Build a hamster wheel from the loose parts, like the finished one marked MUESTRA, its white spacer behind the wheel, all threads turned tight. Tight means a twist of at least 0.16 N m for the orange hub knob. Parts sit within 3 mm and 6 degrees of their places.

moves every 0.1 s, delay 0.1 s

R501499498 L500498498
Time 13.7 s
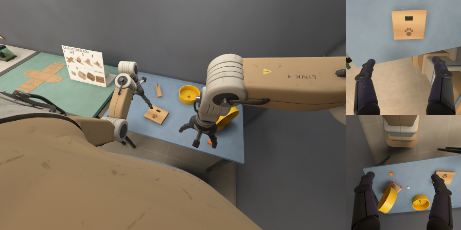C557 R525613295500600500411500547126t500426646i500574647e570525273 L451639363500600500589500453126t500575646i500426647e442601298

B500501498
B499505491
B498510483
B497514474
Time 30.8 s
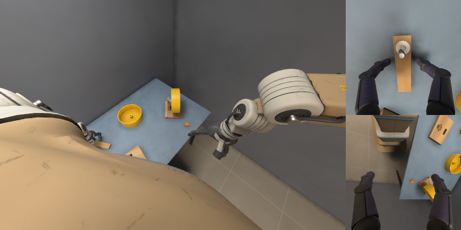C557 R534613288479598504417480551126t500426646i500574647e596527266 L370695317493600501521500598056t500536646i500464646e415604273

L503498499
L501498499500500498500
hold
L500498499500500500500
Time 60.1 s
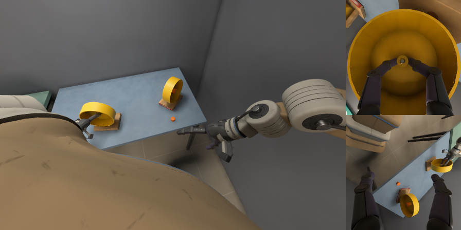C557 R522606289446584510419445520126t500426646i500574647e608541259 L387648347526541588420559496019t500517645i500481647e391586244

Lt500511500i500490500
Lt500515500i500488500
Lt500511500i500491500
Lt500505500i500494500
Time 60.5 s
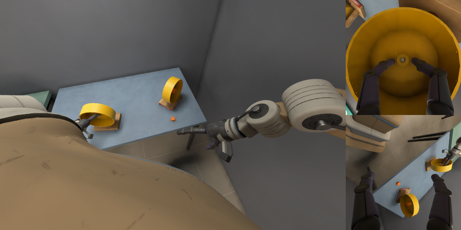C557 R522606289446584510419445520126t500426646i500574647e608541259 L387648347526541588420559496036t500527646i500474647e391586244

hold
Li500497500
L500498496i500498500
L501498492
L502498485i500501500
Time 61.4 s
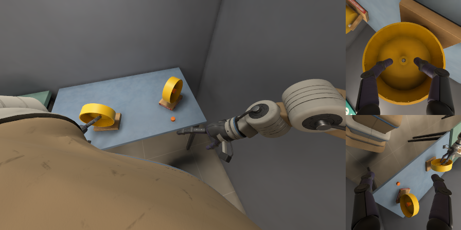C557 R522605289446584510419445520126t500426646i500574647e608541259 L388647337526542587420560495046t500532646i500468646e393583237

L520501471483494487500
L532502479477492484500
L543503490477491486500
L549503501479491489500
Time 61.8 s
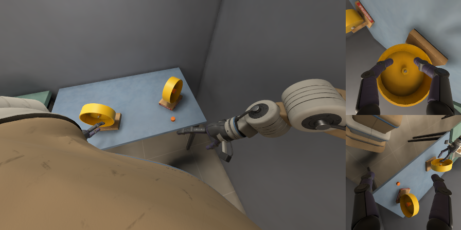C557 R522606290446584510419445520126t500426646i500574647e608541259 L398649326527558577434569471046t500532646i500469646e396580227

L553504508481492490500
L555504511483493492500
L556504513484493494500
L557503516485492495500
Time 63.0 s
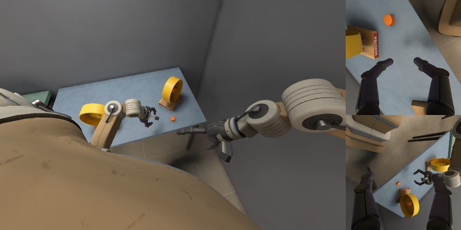C557 R522605289446584510419445521126t500426646i500574647e608541259 L472656346519593532471537412046t500532646i500469646e429608272

L556500518485490504500
L547500516486490505500
L537500513488491505500
L524499508490492505500
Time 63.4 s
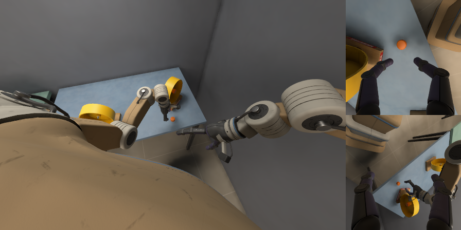C557 R521606289446584510419445520126t500426646i500574647e607541259 L493657353510598514481516403046t500532646i500469646e451602293

L514499504492493505500
L508499502494495504500
L503499501496497503500
L501498500498498502500
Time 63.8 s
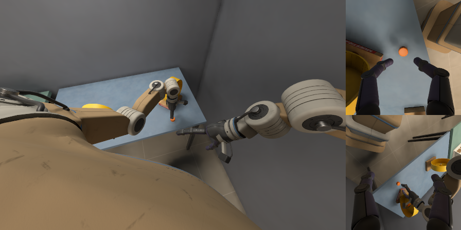C557 R521606289446584510419445520126t500426646i500574647e607541259 L500658355501600501491501400046t500532646i500469646e459594304

L500498499
hold
hold
hold
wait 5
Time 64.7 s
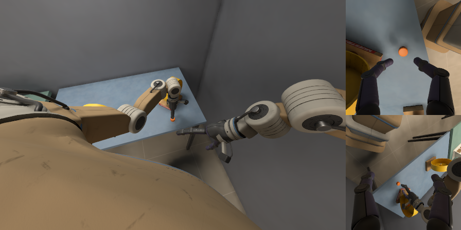C557 R521606289446584510419445520126t500426646i500574647e607541259 L501658355500600500493500400046t500532646i500469646e460593306

L499499499
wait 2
L499498498
hold
L500499498t500503500i500497500
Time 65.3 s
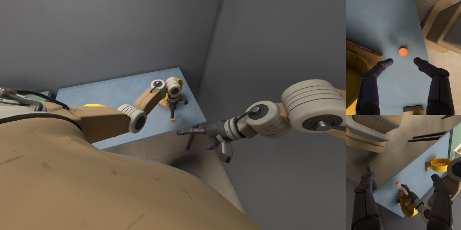C557 R521606289446584510419445520126t500426646i500574647e607541259 L500658356500600500493500400046t500532646i500469646e460593305

L500504499
L499510499
L499520499
L499528498500500499500
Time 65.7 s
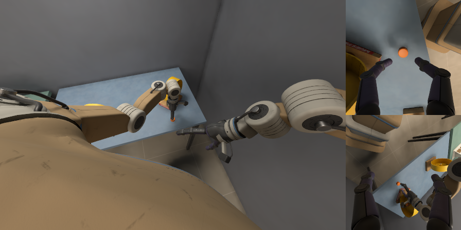C557 R521606289446584510419445520126t500426646i500574647e607541259 L500662355500600500493500400051t500534646i500467646e459593306

L498527499
L499523499
L499515499
L499508499
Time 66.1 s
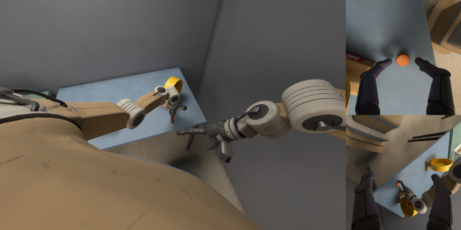C557 R521606289446584510419445520126t500426646i500574647e607541259 L500673355500600499493499400051t500534646i500466646e459591309

L499503498
hold
hold
hold
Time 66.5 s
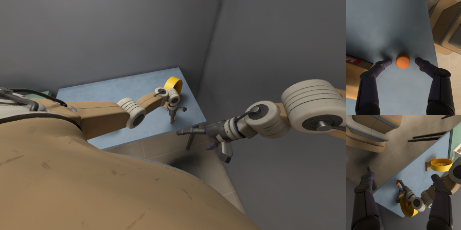C557 R521606289446584510419445520126t500426646i500574647e607541259 L500676355500600500493500400051t500534646i500466646e460590310

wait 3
Lt500496500i500505500
hold
Lt500496500
Lt500496500i500505500
Lt500496500i500505500
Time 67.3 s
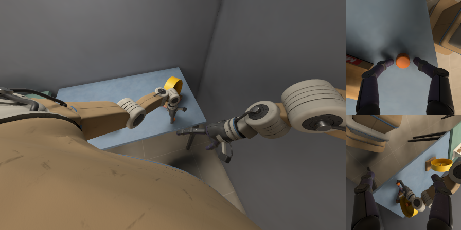C557 R521606289446584510419445520126t500426646i500574647e607541259 L500676355500600500493500400043t500530646i500471646e459590310

Lt500496500i500505500
Lt500496500i500505500
Lt500496500i500505500
Lt500496500i500505500
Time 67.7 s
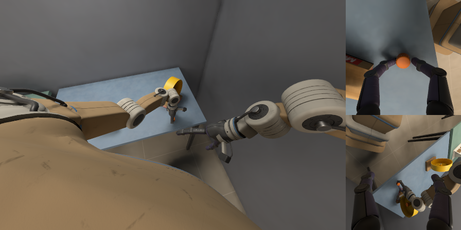C557 R521606289446584510419445520126t500426646i500574647e607541259 L500676355500600500493500400032t500525646i500476646e459590310

Lt500496500i500505500
Lt500496499i500508498
Lt500486495i500523491
Lt500476489i500535481
Lt500474488i500537479
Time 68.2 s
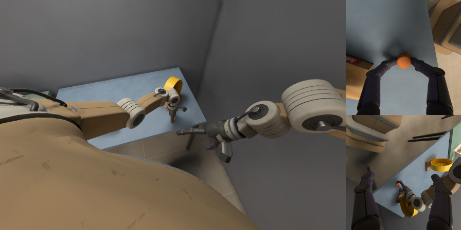C557 R521606289446584510419445520126t500426646i500574647e607541259 L500676355500600500493500400027t500523646i500479647e459590310

L500496499t500473488i500538479
L500492499t500479492i500530486
L500487498t500485495i500522491
L499483498t500489497i500518494
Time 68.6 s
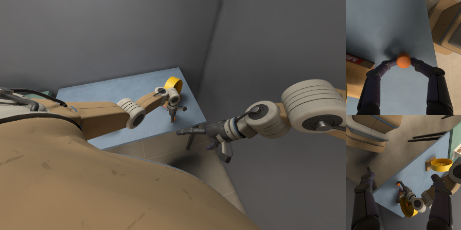C557 R521606289446584510419445520126t500426646i500574647e607541259 L500675356500600500493500400024t500522645i500481646e459591310

L499483498
L499487498t500485495i500522492
L500491499t500486495i500520492
Lt500487496i500518493
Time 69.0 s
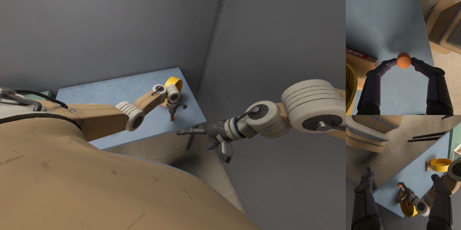C557 R521606289446584510419445520126t500426646i500574647e607541259 L500669355500600500493500400025t500522646i500480646e458592308

hold
hold
B497500505
B490500518
B480501535
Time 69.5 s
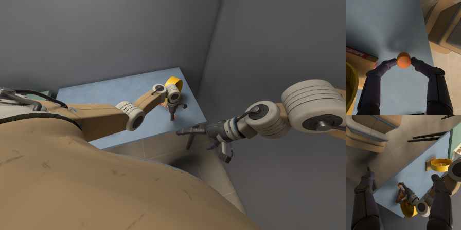C557 R521606289446584510419445521126t500426646i500574647e607541258 L500668355500600500493500400025t500523646i500480646e458592307

B471501549
B468500557
B466500560
B470500552
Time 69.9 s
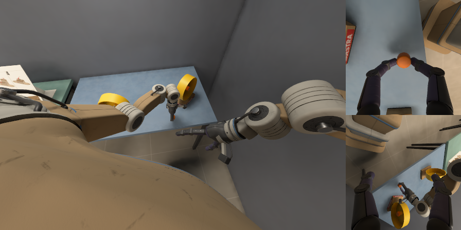C557 R521605288446584510419445520126t500426646i500574647e607541258 L500668355500600500493500400025t500523646i500480646e458593307

B477500540
B488501522
hold
hold
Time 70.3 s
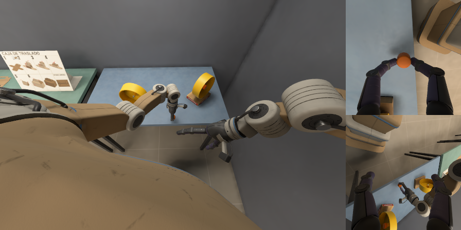C557 R522605289446584510419445520126t500426646i500574647e608541260 L501668356501600500493500400025t500523646i500480646e459592309

hold
hold
hold
hold
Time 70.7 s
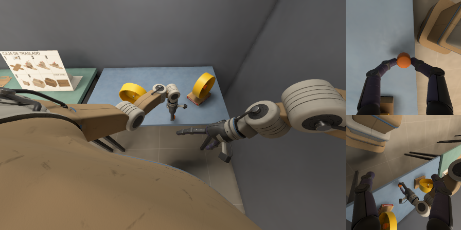C557 R521606289446584510419445521126t500426646i500574647e607541258 L500668355500600500493500400025t500523646i500480646e458592307

hold
hold
L498498499501499499500
L496497498502497497500
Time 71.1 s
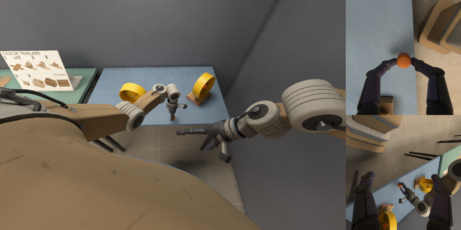C557 R521606289446584510419445520126t500426646i500574647e607541259 L500668356500600500493500400025t500523646i500480646e458592308

L492497497504494494500
L487496498506491491500
L481495499508487487500t500486495i500520492
L476494500509483483500t500483493i500524490
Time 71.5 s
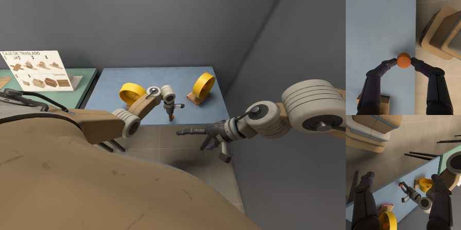C557 R521606289446584510419445520126t500426646i500574647e607541259 L497667355509599506502506400025t500523646i500480646e452598301

L467492500511477478500t500480492i500527488
L459490500512473474500t500478491i500531485
L454489500511471472500t500476489i500535482
L453489501510472473500t500474488i500538479e482505456
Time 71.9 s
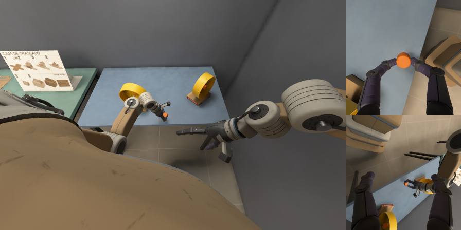C557 R521606289446584510419445520126t500426646i500574647e607541259 L486665356530592524531514406025t500522645i500480646e440607281

L452490502509473473500
L452489503508474473500
L454489503507475472500
L453489503507474471500
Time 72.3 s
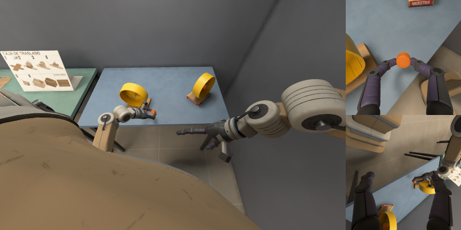C557 R521606289446584510419445520126t500426646i500574647e608541259 L464659359549568554573502432024t500521645i500480646e434608265

L454489504507474469500
L454488505508473467500
L458489506510473467500
L465490507511474467500
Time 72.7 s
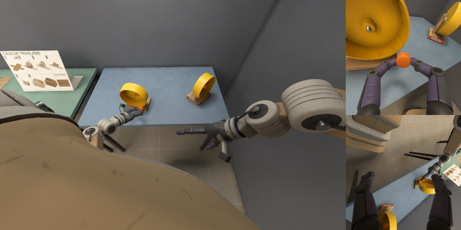C557 R522606289446584510419445520126t500426646i500574647e608541259 L444654362548539579587469463024t500521645i500480646e432608261

L475492508512477470500
L485495507512480474500
L493497506510485481500
L498498504507490488500
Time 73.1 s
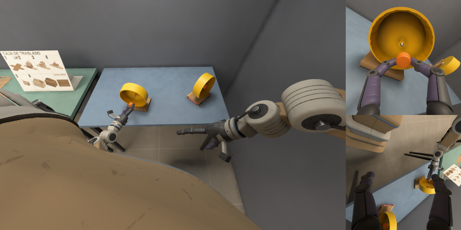C557 R522606289446584510419445520126t500426646i500574647e608541259 L432651366527506596574435483023t500521645i500480646e434608265

L500498502505494493500t500477490i500535482
L501499500503497496500t500483494i500527488
L501499500502499498500t500490497i500518493
L500498499
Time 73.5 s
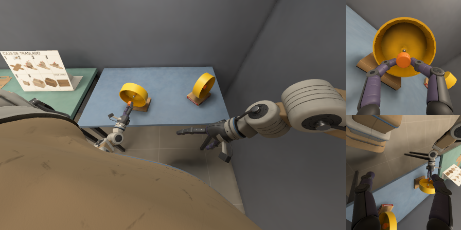C557 R521606289446584510419445520126t500426646i500574647e608541259 L431650367517496598567427485024t500521645i500480646e434608269

L500498499
Lt500488496
hold
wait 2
L501498501
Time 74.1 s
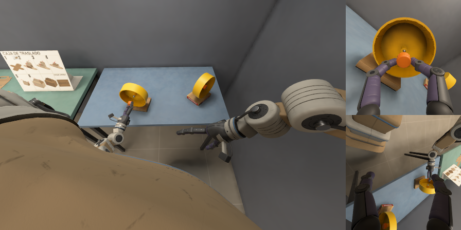C557 R521606289446584510419445520126t500426646i500574647e608541259 L431650368517495598566427485025t500522645i500480646e434608270

L502498503
L503497507499501500500
L504496511
L504497514
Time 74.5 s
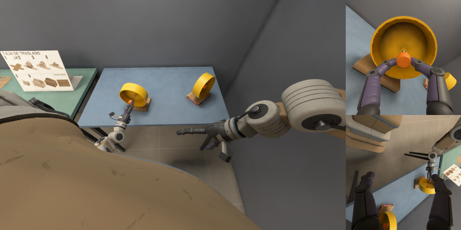C557 R521606289446584510419445520126t500426646i500574647e608541259 L431650370518496598566427485025t500522645i500480646e434608271

L504497515499500500500
L504497514
L503498512
L502498510
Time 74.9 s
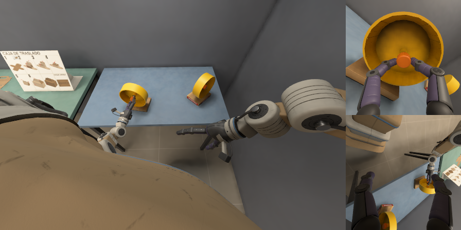C557 R521606289446584510419445520126t500426646i500574647e608541259 L433649376518497598566426485025t500522645i500480646e434608275

L502497508
L501497506
L501498503
hold
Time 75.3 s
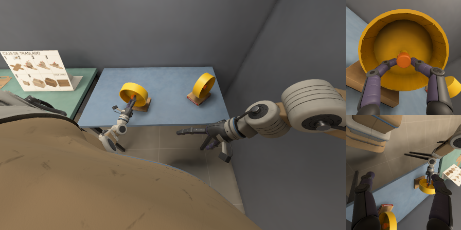C557 R521606289446584510419445520126t500426646i500574647e608541259 L434649381518497598566427485025t500522645i500480646e434607279

hold
Lt500485495i500521492
Lt500482493i500525489
L501499499501500504500t500478491i500530486
L500499499504500522500t500475489i500534483
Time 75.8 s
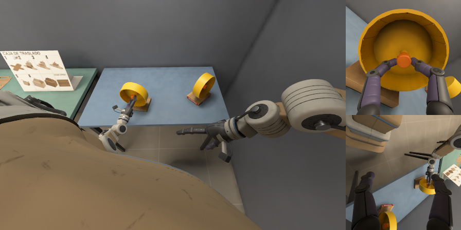C557 R522606289446584510419445520126t500426646i500574647e608541259 L434649381518497598567427485024t500522645i500481646e433607280

L499498500507499541500t500473487i500536480
L499498500509498549500
L500498499510498551500
L499498499509499552500t500474488
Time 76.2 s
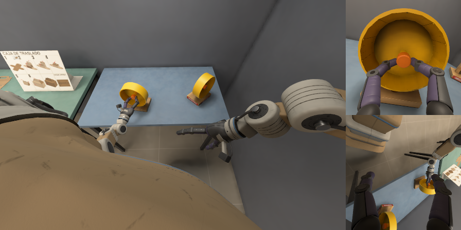C557 R521606289446584510419445520126t500426646i500574647e608541259 L433649381518497598594470482023t500521645i500481646e432608277

L499497499509499551500
L499497499509499552500
L500497499510498551500
L501497499510498550500
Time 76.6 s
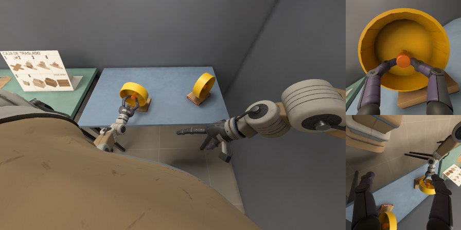C557 R521606289446584510419445520126t500426646i500574647e608541259 L433649381519497598582555486023t500521645i500481646e430608273

L500497499509498552500
L500497499509498552500
L501497499509499551500
L502497499509499552500
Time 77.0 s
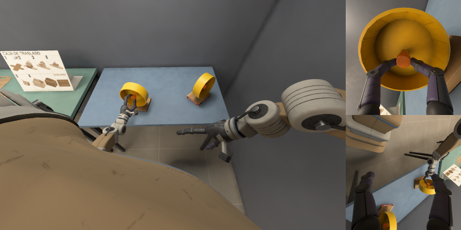C557 R521606289446584510419445520126t500426646i500574647e608541259 L433648381518497598519598499023t500521645i500481646e427607271

L501498498509498551500
L501498498510498552500
L501498499509498551500
L502499499509498552500
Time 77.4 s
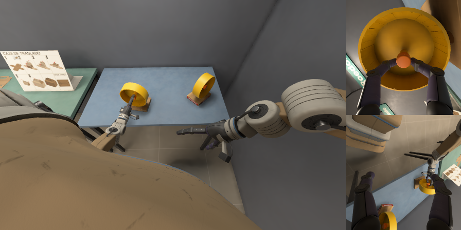C557 R522606289446584510419445520126t500426646i500574647e608541259 L433648381518497598445583513023t500521645i500481646e423607271

L502499499509498552500
L502499499509498552500
L502500500509498552500
L502500500509498551500
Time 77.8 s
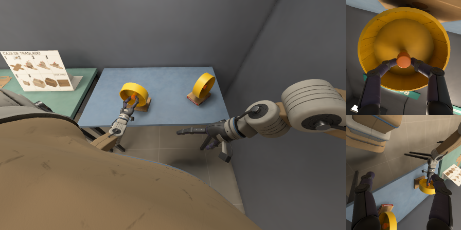C557 R522606289446584510419445520126t500426646i500574647e608541259 L434648381518497598403518518023t500521645i500481646e419606272

L501500500509498552500
L501501500509498551500
L501501500509498551500
L501500500509499550500
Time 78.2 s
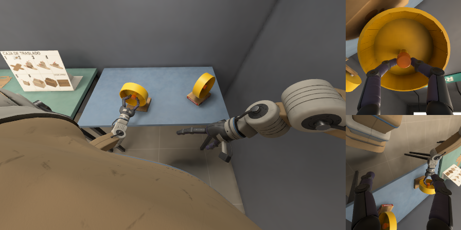C557 R522606289446584510419445520126t500426646i500574647e608541259 L434648381518496598419443513023t500521645i500481646e418605276

L501500500509499549500
L500500500506499531500
L500499500502499511500
hold
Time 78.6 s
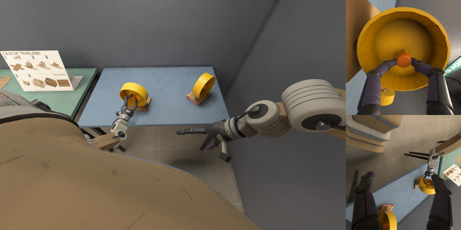C557 R522606289446584510419445520126t500426646i500574647e608541259 L434648381519496598463407504023t500521645i500481645e417604279

hold
Lt500480492i500528487
Lt500493498i500510497
Lt500501500i500499500
Lt500503500i500497500
Lt500504500i500495500
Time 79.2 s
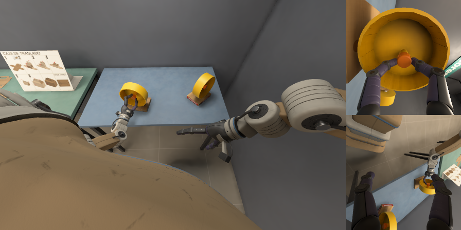C557 R522606289446584510419445520126t500426646i500574647e608541259 L434649381518497598462407504026t500523645i500481646e417604279

Lt500506500i500491500
hold
Lt500502501i500495501
L501498498500500497500
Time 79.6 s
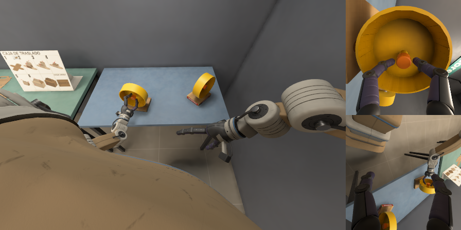C557 R521606289446584510419445520126t500426646i500574647e608541259 L434649381518497598462408504039t500529646i500473646e417604279

L501498498496501478500
L500497499492501458500
L499497498491501450500
L499497498491502447500
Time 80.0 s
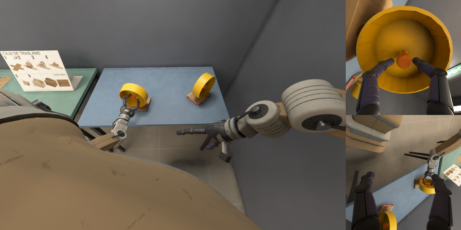C557 R522606289446584510419445520126t500426646i500574647e608541259 L434649381518497598435424509041t500529646i500471647e417604277

L499498498491502448500
L499498499490502448500
L499497499490502447500
L498498498490502448500
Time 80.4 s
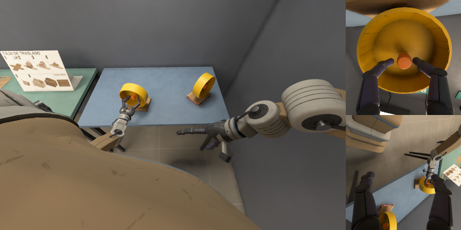C557 R522606289446584510419445520126t500426646i500574647e608541259 L434648381518497598402506518041t500529646i500471647e419605273

L499499498491502448500e509503494
L499498499491502448500
L500498499491502448500
L499499498490502448500
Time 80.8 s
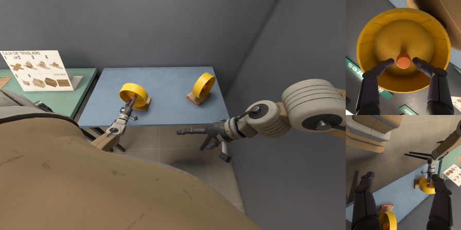C557 R522605289446584510419445520126t500426646i500574647e608541259 L433648381518497598436576514041t500529646i500471647e422606271

L499500498490502448500
L500500498491502448500
L500500499491502448500
L500500499490502447500
